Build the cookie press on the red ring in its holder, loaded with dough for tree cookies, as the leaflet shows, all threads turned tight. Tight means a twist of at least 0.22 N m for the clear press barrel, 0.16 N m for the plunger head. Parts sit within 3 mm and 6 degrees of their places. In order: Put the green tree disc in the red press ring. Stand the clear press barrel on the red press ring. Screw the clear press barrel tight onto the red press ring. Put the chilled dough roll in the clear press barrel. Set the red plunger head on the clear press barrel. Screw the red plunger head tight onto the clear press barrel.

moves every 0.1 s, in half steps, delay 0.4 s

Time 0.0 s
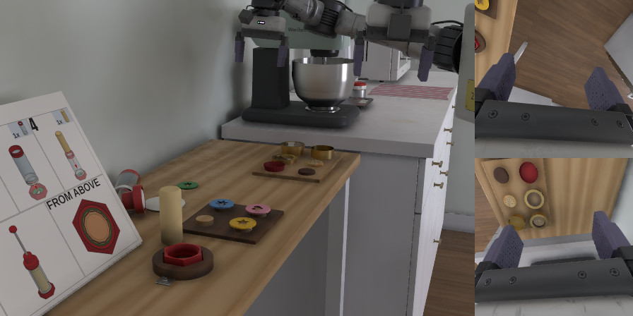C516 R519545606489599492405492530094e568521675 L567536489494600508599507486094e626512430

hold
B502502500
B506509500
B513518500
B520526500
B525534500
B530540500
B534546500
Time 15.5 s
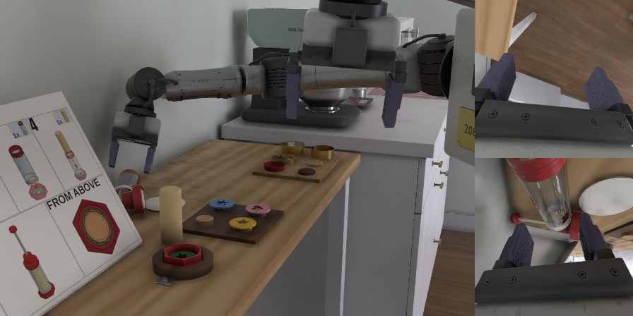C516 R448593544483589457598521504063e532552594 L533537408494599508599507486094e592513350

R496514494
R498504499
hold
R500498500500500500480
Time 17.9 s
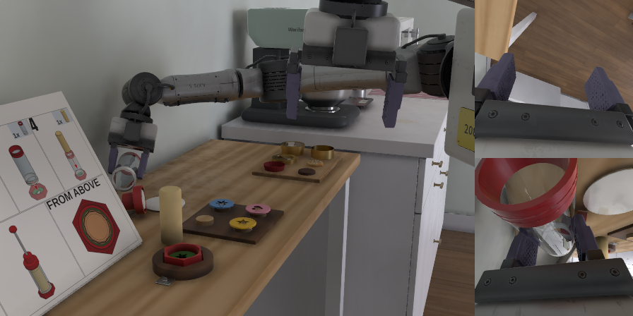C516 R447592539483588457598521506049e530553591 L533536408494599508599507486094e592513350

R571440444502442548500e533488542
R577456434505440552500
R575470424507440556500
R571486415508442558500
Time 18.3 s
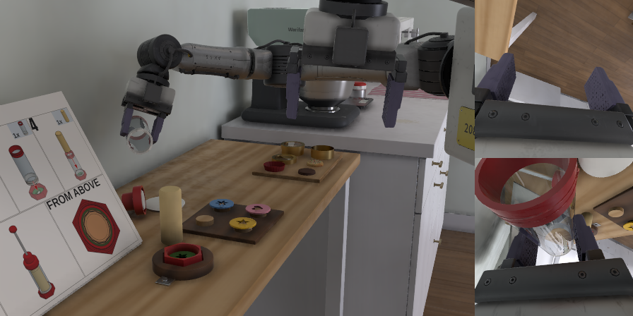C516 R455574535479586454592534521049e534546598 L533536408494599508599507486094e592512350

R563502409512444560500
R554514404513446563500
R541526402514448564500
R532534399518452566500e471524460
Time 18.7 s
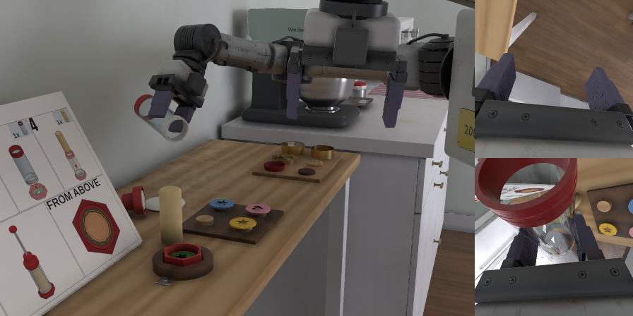C516 R471563521469578446555562557049e540544605 L533536408494599508599507486094e592513350

R520542400522454567500e467528451
R508548401522454570500e465536441
R497554406525456574500e467542438
R488556415526460576500e471540438
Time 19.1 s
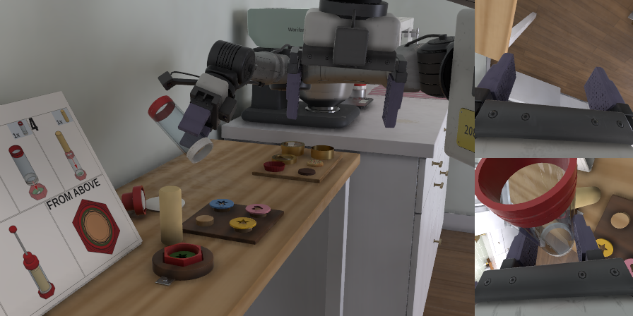C516 R483566501459566438495567574049e537549602 L533537408494600508599507486094e592513350

R482556430524468566500
R481556445519478550500
R485552468510490528500
R492544489
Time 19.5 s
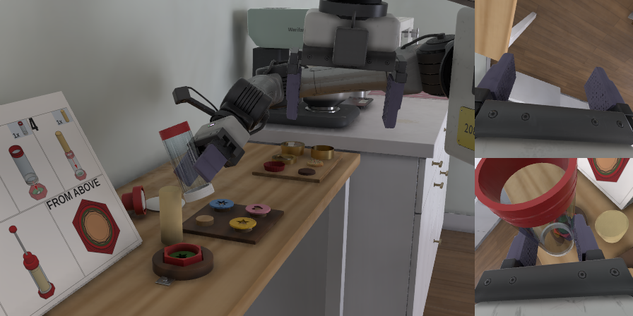C516 R485577477448551431435530570049e530556590 L533537408494600508599507486094e592513350

R496526500
R496508503501500498500
R497500501
hold
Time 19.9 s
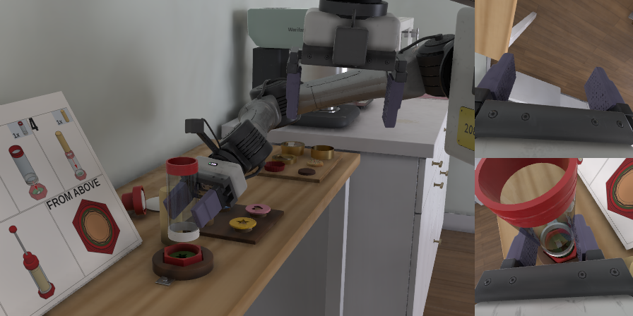C516 R483589466444542429421499562049e527565579 L533536408494600508599507486094e592512350

hold
R500508500
R498514499
R498516499
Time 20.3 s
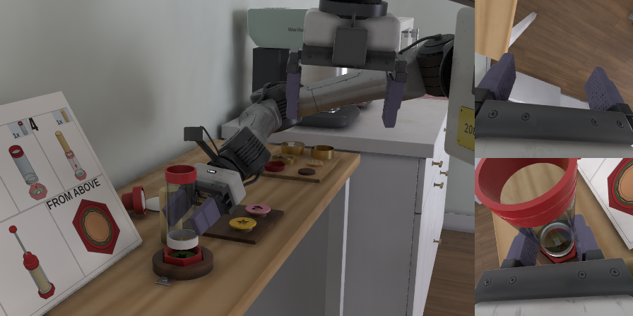C516 R482591466444542429421500562049e527567579 L533536408494600508599507486094e592512350

R500514500
R500512500
R500510500
R500506500
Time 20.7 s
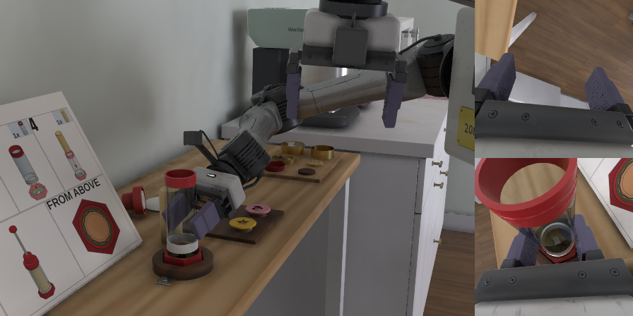C516 R482593466444542429421500562049e528568578 L533537408494600508599507486094e592513350

hold
hold
R500502500501500498519
hold
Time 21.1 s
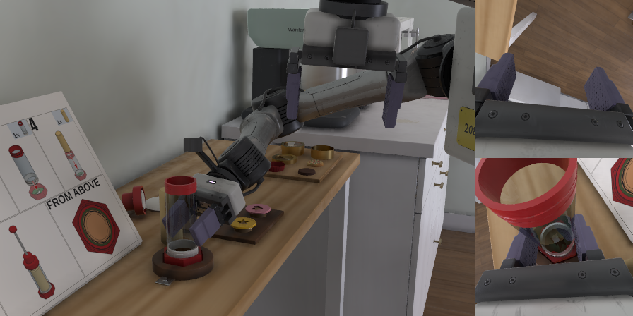C516 R482596466444542429421500562049e528570578 L533537408494600508599507486094e592513350

hold
hold
hold
hold
R496484498e492480498
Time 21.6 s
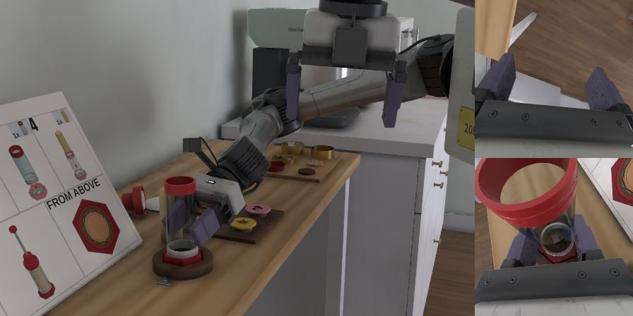C516 R482596466444543429421500562049e528570578 L533536408494600508599507486094e592512350

R495458493503500499500
R491440491514498489500
R492440489530494477500
R495450493541486472500
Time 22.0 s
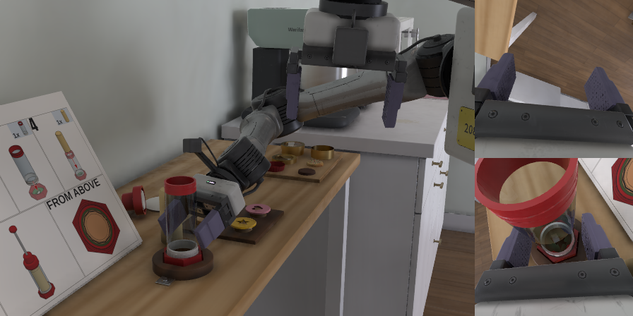C516 R482596466444543429421500562068e528570578 L533537408494600508599507486094e592513350

R502468496543474473500
R505480498540462475500
R509490500538452479500
R508494502537444485500
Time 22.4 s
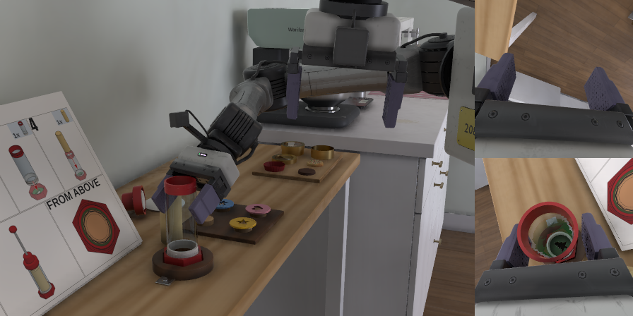C516 R480584464452559435419500559068e522554575 L533537408494600508599507486094e592512350

R510498503537438490500
R510500503537436494500
R507502504537432499500
R504504506536428505500
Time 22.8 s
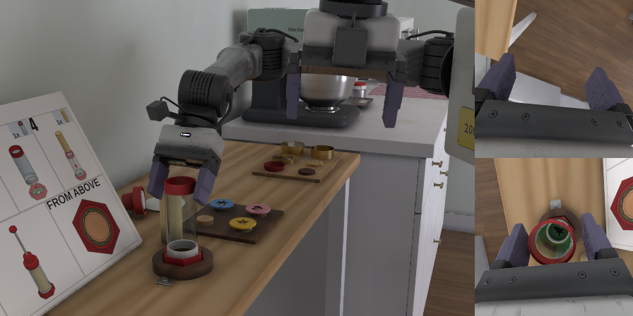C516 R481580464481583447405499532068e519536566 L533537408494600508599507486094e592513350

R503502508533424510500
R501502507529420513500
R499502506526416515500
R498502504520414517500
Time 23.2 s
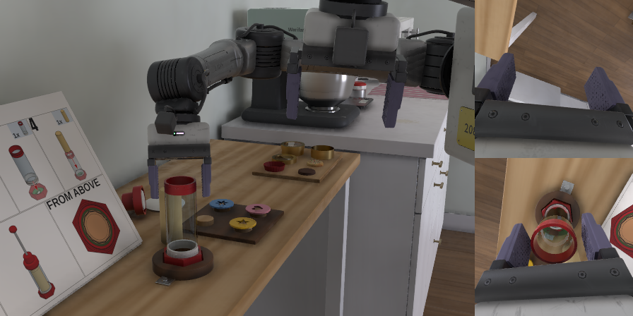C516 R483580465505595469402500483068e516533555 L533537408494600508599507486094e592512350

R498500504514410516500
R498500504507406513494
R499500502502406505500
R500500500501414503500
